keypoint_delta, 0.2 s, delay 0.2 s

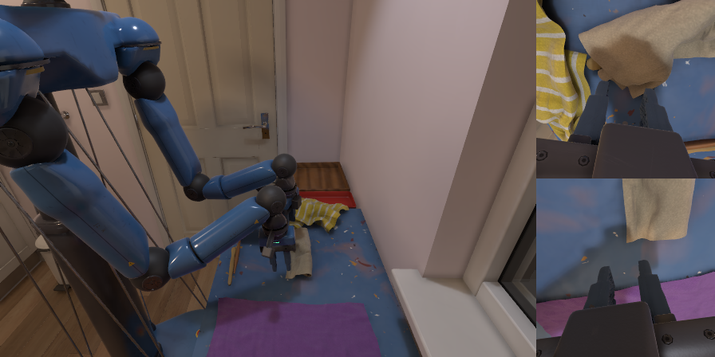R 9 606 581, 9 100 0, 99 -9 -6, 29. L 41 600 769, 4 100 7, -49 8 -87, 37. Base. Camera 1504, -2 48 87, 100 5 0

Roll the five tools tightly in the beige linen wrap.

R500500500 L486502509494501511521499489 B500500500
